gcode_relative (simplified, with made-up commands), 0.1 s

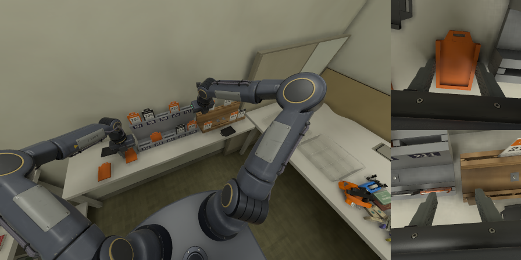R 536 -261 159, 34 0 -94, 1 -100 0, 57. L 520 175 17, -12 0 -99, 4 -100 0, 60. Base. Camera 43 -30 685, 58 -24 -78, -39 -92 0

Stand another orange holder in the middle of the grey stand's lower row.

T1 G91 G1 X-0.4 Y-15.5 Z2.0
T2 G91 G1 X-7.7 Y0.2 Z1.6 A0.0 B2.5 C0.0 S53.7
